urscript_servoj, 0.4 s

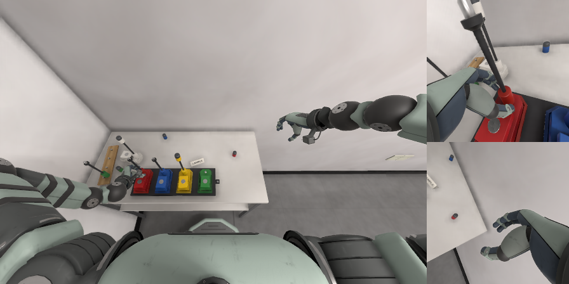R joints 168 48 6 126 23 -7 -53, 450 -271 1131, 0 0 -100, 91 42 0, 43, tips 13 11 104, 20 67 106, 6 67 105, -8 34 55. L joints 107 60 -3 119 -33 51 -23, 402 369 875, 38 -32 -87, -65 -76 -1, 41, tips 13 -12 104, 20 -66 105, 5 -67 105, -8 -34 55. Torso joints 835. Base. Head 0 56. Camera 125 0 1556, 56 0 -83, 0 -100 0
servoj([2.9399, 0.8378, 0.0991, 2.2041, 0.4083, -0.1218, -0.9325]) # right
rq_move(118) # right
set_thumb([0.013, 0.011, 0.104]) # right
set_index([0.020, 0.067, 0.106]) # right
set_middle([0.006, 0.067, 0.105]) # right
set_ring([-0.008, 0.034, 0.055]) # right
servoj([1.8618, 1.0415, -0.0519, 2.0826, -0.5777, 0.8836, -0.4034]) # left
rq_move(124) # left
set_thumb([0.013, -0.012, 0.104]) # left
set_index([0.020, -0.066, 0.105]) # left
set_middle([0.005, -0.067, 0.105]) # left
set_ring([-0.008, -0.034, 0.055]) # left
set_torso([0.835])
set_base([0.000, 0.000, 0.0000])
set_head([-0.0016, 0.9775])

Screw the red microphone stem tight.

servoj([2.9386, 0.8375, 0.0997, 2.2031, 0.4080, -0.1223, -0.9324]) # right
rq_move(117) # right
set_ring([-0.008, 0.034, 0.056]) # right
servoj([1.8589, 1.0309, -0.0378, 2.0873, -0.5609, 0.8948, -0.3896]) # left
rq_move(160) # left
set_thumb([0.013, -0.018, 0.104]) # left
set_index([0.020, -0.060, 0.105]) # left
set_middle([0.005, -0.062, 0.105]) # left
set_base([0.000, 0.000, 0.0001])
